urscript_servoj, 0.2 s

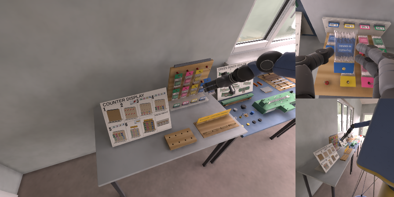R joints 105 76 -117 113 -43 -14 17, 789 -492 1026, 57 15 -81, -25 97 0, 51, tips 0 -37 176, 15 36 178, -15 37 178. Torso joints 784. Base. Camera 136 -16 1602, 71 -5 -70, -8 -100 -1
servoj([1.8395, 1.3261, -2.0474, 1.9714, -0.7451, -0.2441, 0.2910])
rq_move(170)
set_thumb([0.000, -0.037, 0.176])
set_index([0.015, 0.036, 0.178])
set_middle([-0.015, 0.037, 0.178])
set_torso([0.784])
set_base([0.000, 0.000, 0.0000])

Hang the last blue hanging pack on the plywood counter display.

servoj([1.8125, 1.3534, -2.0291, 1.9027, -0.6721, -0.2038, 0.2076])
rq_move(195)
set_thumb([0.000, -0.030, 0.175])
set_index([0.015, 0.030, 0.177])
set_middle([-0.015, 0.032, 0.177])
set_base([0.000, 0.000, -0.0001])
